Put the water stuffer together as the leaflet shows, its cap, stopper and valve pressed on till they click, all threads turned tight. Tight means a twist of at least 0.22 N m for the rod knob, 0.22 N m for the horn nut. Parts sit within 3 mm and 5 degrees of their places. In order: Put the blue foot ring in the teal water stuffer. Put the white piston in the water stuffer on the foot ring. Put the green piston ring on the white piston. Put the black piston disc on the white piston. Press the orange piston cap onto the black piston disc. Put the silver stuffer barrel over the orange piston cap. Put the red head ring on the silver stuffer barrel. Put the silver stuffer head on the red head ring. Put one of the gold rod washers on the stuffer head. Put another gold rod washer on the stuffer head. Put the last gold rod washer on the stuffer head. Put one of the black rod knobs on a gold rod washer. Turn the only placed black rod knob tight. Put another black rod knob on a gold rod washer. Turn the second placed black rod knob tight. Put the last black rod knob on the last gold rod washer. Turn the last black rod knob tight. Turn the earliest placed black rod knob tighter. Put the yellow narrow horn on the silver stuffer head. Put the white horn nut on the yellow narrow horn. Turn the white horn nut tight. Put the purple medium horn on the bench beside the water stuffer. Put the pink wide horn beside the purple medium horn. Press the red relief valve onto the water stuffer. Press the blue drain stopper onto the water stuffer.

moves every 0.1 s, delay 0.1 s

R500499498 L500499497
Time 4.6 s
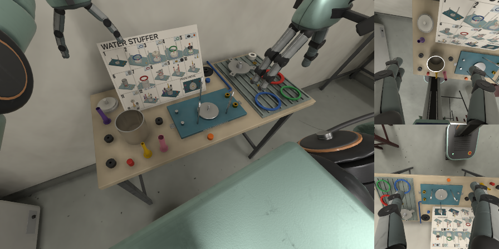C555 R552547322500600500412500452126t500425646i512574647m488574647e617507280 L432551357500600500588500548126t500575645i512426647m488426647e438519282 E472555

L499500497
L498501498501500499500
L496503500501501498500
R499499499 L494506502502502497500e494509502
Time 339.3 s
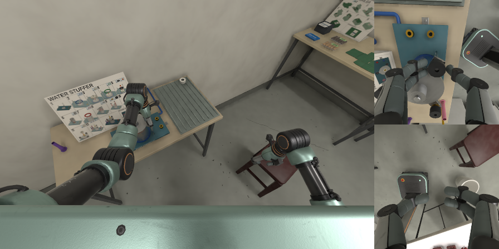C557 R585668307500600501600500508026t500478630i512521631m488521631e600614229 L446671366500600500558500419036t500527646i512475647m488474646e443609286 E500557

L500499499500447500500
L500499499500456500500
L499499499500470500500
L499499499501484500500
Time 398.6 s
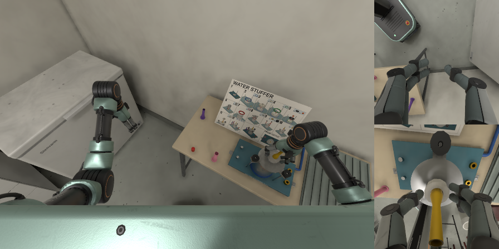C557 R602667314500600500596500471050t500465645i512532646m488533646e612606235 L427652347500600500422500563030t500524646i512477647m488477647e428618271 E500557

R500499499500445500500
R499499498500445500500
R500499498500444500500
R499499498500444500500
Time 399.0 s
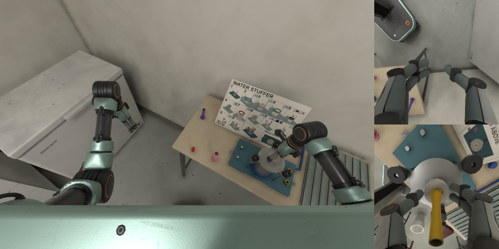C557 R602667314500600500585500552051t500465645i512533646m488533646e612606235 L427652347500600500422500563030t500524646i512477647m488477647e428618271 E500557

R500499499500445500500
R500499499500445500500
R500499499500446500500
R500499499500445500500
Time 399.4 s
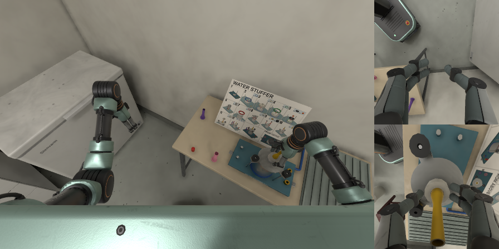C557 R602667314500600500509500600051t500465645i512533646m488533646e612606235 L427652347500600500422500563030t500524646i512477647m488477647e428618271 E500557

R500499499500445500500
R500499499500445500500
R499498499500445500500
R499498499500445500500
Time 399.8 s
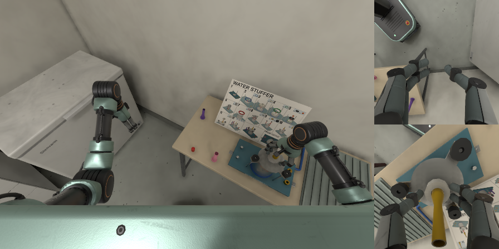C557 R602667314500600500442500581051t500465645i512533646m488533646e612606235 L427652347500600500422500563030t500524646i512477647m488477647e428618271 E500557

R500499499500444500500
R500499500500445500500
R500499500500445500500
R499499499500444500500
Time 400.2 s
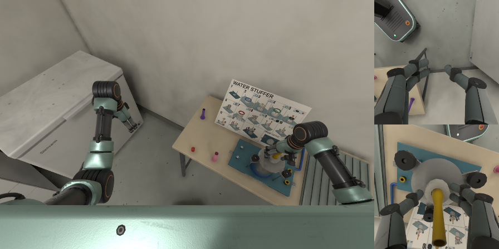C557 R602667314500600500401500511051t500465645i512533646m488533646e612606235 L427652347500600500422500563030t500524646i512477647m488477647e428618271 E500557

R499499499500445500500
R499499499500444500500
R499499499501446500500
R499499499501446500500
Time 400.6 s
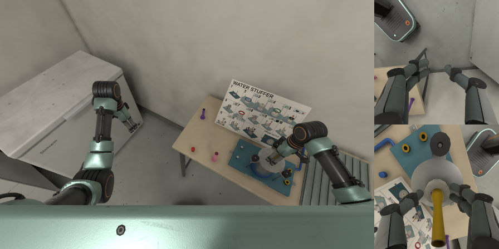C557 R602667314500600500425500434051t500465645i512533646m488533646e612606235 L427652347500600500422500563030t500524646i512477647m488477647e428618271 E500557

R500499499500445500500
R500499499500450500500
R499499499500469500500
R499499499500489499500
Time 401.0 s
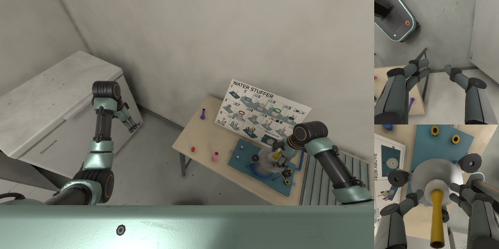C557 R602667314500600500490500400051t500465645i512533646m488533646e612606235 L427652347500600500422500563030t500524646i512477647m488477647e428618271 E500557

hold
hold
R500499498500503500500t500504500i500496500m500496500
R500499499500506500500t500505500i500495500m500495500
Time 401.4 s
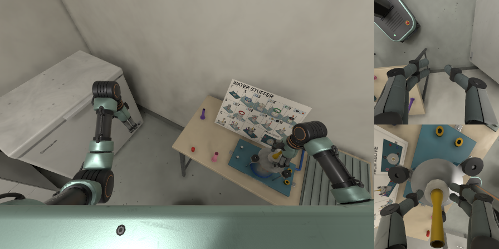C557 R602667314500600500493500400050t500466646i512533646m488533646e612606235 L427652347500600500422500563030t500524646i512477647m488477647e428618271 E500557

R499499499500508500500t500505500
R499499499500513500500t500499500i500495500m500495500
R500499498500529500500t500503499i500498500m500498500
R500499498501546500500t500509498i500494499m500495499
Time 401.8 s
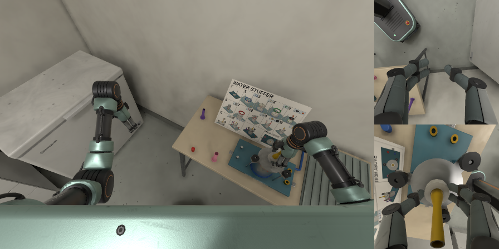C557 R602667314500600500476500403045t500467646i512529647m488529647e612606235 L427652347500600500422500563030t500524646i512477647m488477647e428618271 E500557

R500499499501554500500t500516496i500492498m500491498
R499499500500555500500i500491497m500489497
R499499499500555500500t500515496i500490497m500488497
R499499499500555500500
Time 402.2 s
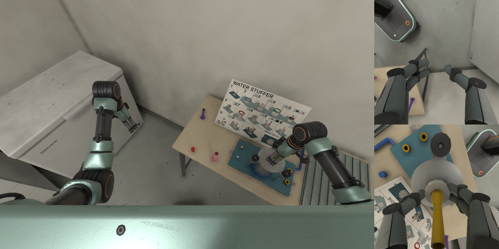C557 R602667314500600500414500450041t500470645i512528646m488529646e612606235 L427652347500600500422500563030t500524646i512477647m488477647e428618271 E500557

R499498499500555500500i500490498
R500498500501556500500
R500499500501555500500
R500499500500555500500
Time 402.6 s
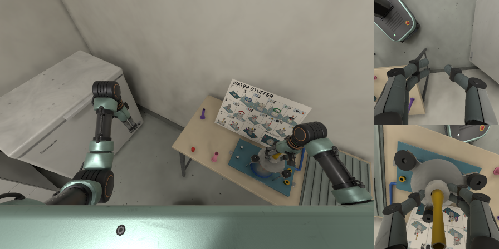C557 R602667314500600500405500530041t500470645i512528646m488529646e612606235 L427652347500600500422500563030t500524646i512477647m488477647e428618271 E500557

R500499500500555500500
R500499500500557500500
R501499499501556500500
R501498499501555500500
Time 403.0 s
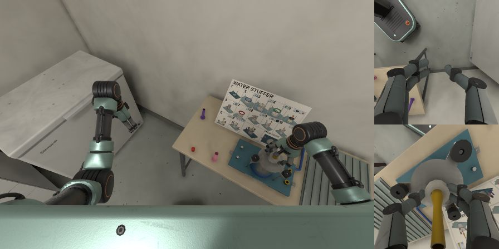C557 R602667314500600500467500594041t500470645i512528646m488529646e612606235 L427652347500600500422500563030t500524646i512477647m488477647e428618271 E500557

R501498499500556500500
R501499499500556500500
R501499499500554500500
R501498499500554500500
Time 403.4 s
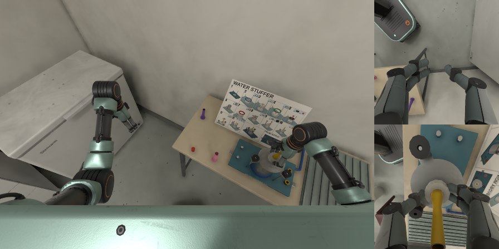C557 R602667314500600500538500592041t500470645i512528646m488529646e612606235 L427652347500600500422500563030t500524646i512477647m488477647e428618271 E500557

R501499498500556500500
R501499498500555500500
R501499498500556500500
R501499498500556500500
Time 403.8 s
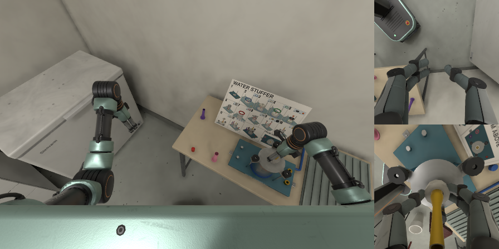C557 R602667314500600500594500534041t500470645i512528646m488529646e612606235 L427652347500600500422500563030t500524646i512477647m488477647e428618271 E500557

R500499498500555500500
R500499498499556500500
R500499498499556500500
R500499497500554500500
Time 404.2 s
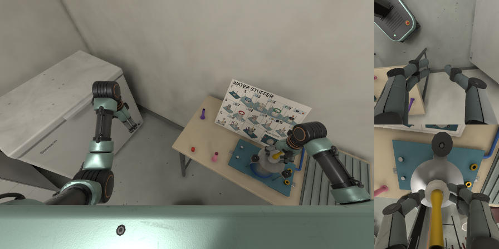C557 R602668314500600500589500454041t500470645i512528646m488529646e611606235 L427652347500600500422500563030t500524646i512477647m488477647e428618271 E500557

R500499497500548500500
R499499498500538500500
R499498498500521500500
hold
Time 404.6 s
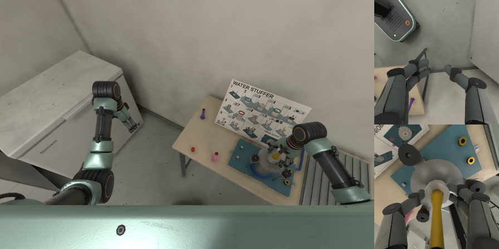C557 R602668314500600500544500410041t500470645i512528646m488529646e612606235 L427652347500600500422500563030t500524646i512477647m488477647e428618271 E500557

hold
R499498498500495500500t500511497i500492498m500491498
R499498498500489500500t500504499i500497499m500497499
R499499498500476500500t500499500i500501500m500501500
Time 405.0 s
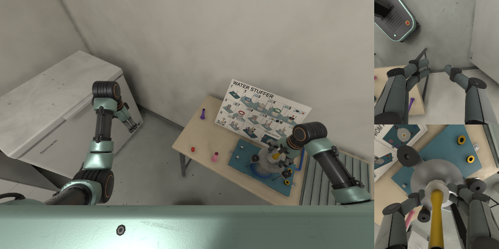C557 R602668314500600500549500413042t500469645i512528646m488529646e612606235 L427652347500600500422500563030t500524646i512477647m488477647e428618271 E500557

R498499498500463499500t500498500i500502500m500502500
R498498498500453499500t500497500i500504500m500504500
R499498498500447500500
R500499499500446500500i500502500
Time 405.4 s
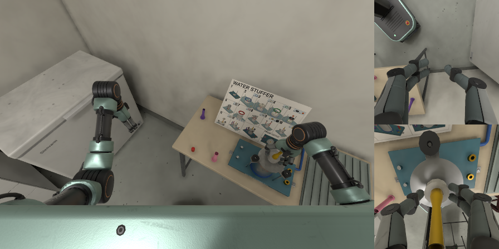C557 R602667314500600500588500452048t500466645i512531646m488532646e611606235 L427652347500600500422500563030t500524646i512477647m488477647e428618271 E500557

R500500499500445500500i500502500
R500499499500445500500t500499500
R500499499500445500500
R499499499500445500500
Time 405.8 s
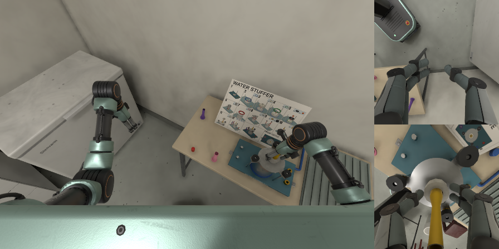C557 R602668314500600500595500532051t500465645i512533646m488533646e612606235 L427652347500600500422500563030t500524646i512477647m488477647e428618271 E500557

R499499499500445500500
R500498498500446500500
R500498498500445500500
R500499499500445500500
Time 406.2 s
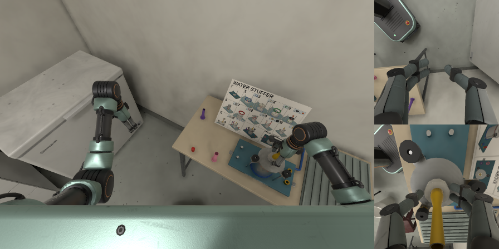C557 R602667314500600500541500591051t500465645i512533646m488533646e612606235 L427652347500600500422500563030t500524646i512477647m488477647e428618271 E500557

R500499499500444500500
R500499499500445500500
R500499499501445500500
R500499499501444500500
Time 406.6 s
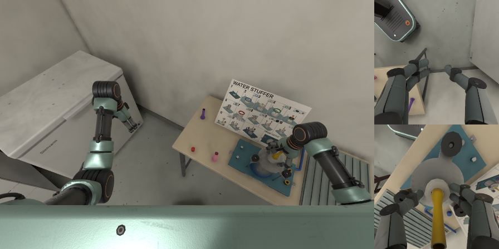C557 R602668314500600500450500587051t500465645i512533646m488533646e612606235 L427652347500600500422500563030t500524646i512477647m488477647e428618271 E500557

R500499499500445500500
R499499499500445499500
R499499500500444499500
R499499499500445500500
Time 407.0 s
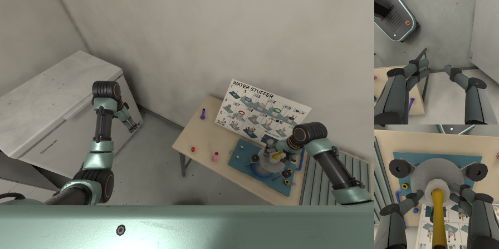C557 R602668314500600500405500532051t500465645i512533646m488533646e612606235 L427652347500600500422500563030t500524646i512477647m488477647e428618271 E500557

R500499499500445500500
R500499499500445500500
R499499499500445500500
R499499499500445500500
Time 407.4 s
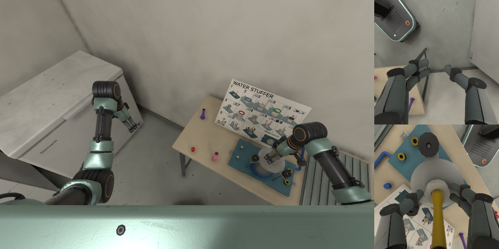C557 R602668314500600500412500453051t500465645i512533646m488533646e612606235 L427652347500600500422500563030t500524646i512477647m488477647e428618271 E500557

R499498500500444499500
R499498500500445499500
R499499499500449500500
R499499498500468500500
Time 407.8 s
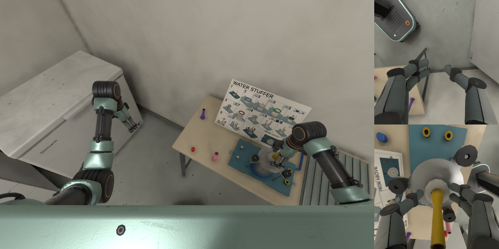C557 R602667314500600500483500401051t500465645i512533646m488533646e611606235 L427652347500600500422500563030t500524646i512477647m488477647e428618271 E500557

R500499498500488500500
hold
hold
R499499499500503500500t500504500i500496500m500496500
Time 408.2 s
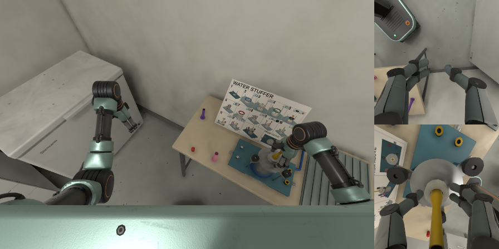C557 R602667314500600500494500400051t500465645i512533646m488533646e611606235 L427652347500600500422500563030t500524646i512477647m488477647e428618271 E500557

R499499499500506500500t500505500i500495500
R499499499501508500500m500495500
R500499499501513500500t500499500i500495500m500495500
R500499499500529500500t500502500i500498500m500499500
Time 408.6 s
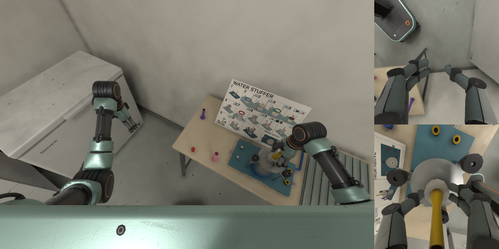C557 R602668314500600500484500401045t500468645i512530646m488530646e612606235 L427652347500600500422500563030t500524646i512477647m488477647e428618271 E500557

R500499499500546500500t500509498i500495499m500495499
R500499500500554500500t500515497i500492498m500491498
R500499499500556500500t500515496i500490497m500490497
R500499499500555500500t500515496i500488497m500488497
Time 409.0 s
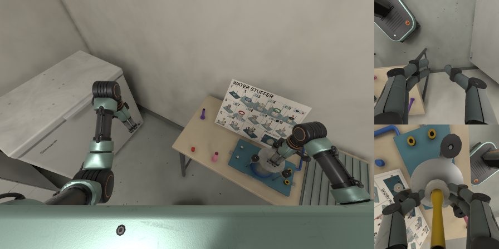C557 R602668314500600500419500441042t500470645i512529646m488530646e612606235 L427652347500600500422500563030t500524646i512477647m488477647e428618271 E500557

R500499498500556500500
R499499499500556500500
R500499499500556500500
R500499499501556500500
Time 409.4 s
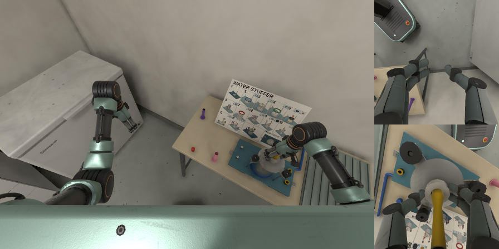C557 R602668314500600500400500510042t500470645i512529646m488530646e611606235 L427652347500600500422500563030t500524646i512477647m488477647e428618271 E500557

R500499499501556500500
R500499499500555500500
R500499499500555500500
R500499499500556500500
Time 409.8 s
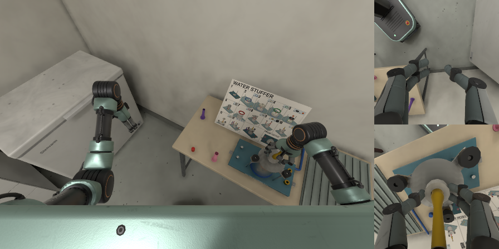C557 R602668314500600500440500580042t500470645i512529646m488530646e612606235 L427652347500600500422500563030t500524646i512477647m488477647e428618271 E500557

R500499499500555500500
R500499499500557500500
R500499499501555500500
R500499499501556500500
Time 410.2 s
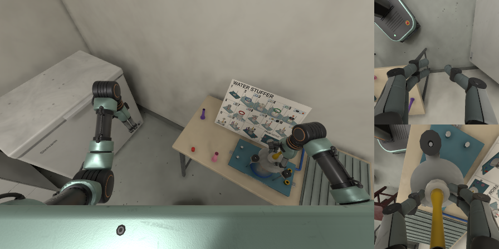C557 R602668314500600500519500598042t500470645i512529646m488529646e611606235 L427652347500600500422500563030t500524646i512477647m488477647e428618271 E500557

R500499499500556500500
R500499499500556500500
R500499499500552500500
R500499499500538500500
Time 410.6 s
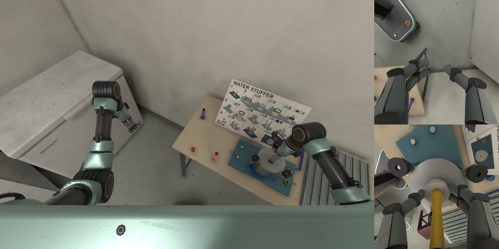C557 R602668314500600500585500553042t500470645i512529646m488529646e611606235 L427652347500600500422500563030t500524646i512477647m488477647e428618271 E500557

R500499498500524500500
R500499498500516500500
R500499498500514500500
R500499498500514500500
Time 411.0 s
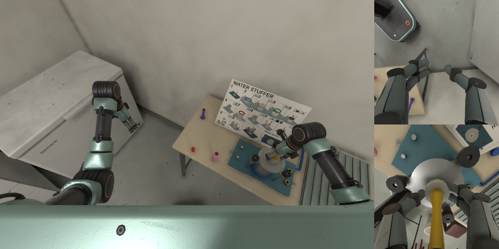C557 R602668314500600500598500519042t500470645i512529646m488529646e611606235 L427652347500600500422500563030t500524646i512477647m488477647e428618271 E500557

R500499498500514500500
R500499498500515499500
R500499498500515499500
R500499498500514500500
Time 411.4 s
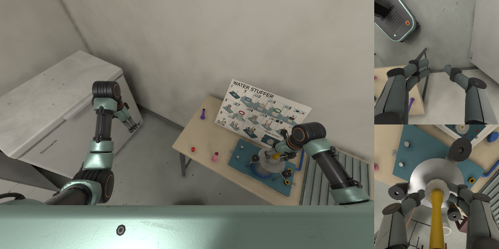C557 R602668314500600500600500497042t500470645i512529646m488529646e611607235 L427652347500600500422500563030t500524646i512477647m488477647e428618271 E500557

R500499498500514500500
R500499498500515500500
R500499499500515500500
R500499499500515500500
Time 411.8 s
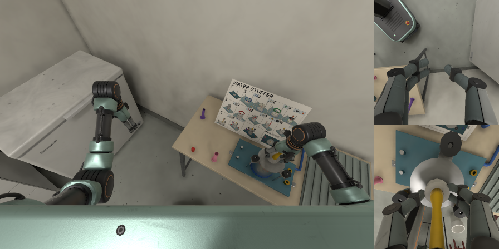C557 R602668314500600500597500476042t500470645i512529646m488529646e611607235 L427652347500600500422500563030t500524646i512477647m488477647e428618271 E500557

R500499499500514500500
R501499499500511500500
R501499499500507500500
R500499498500506500500
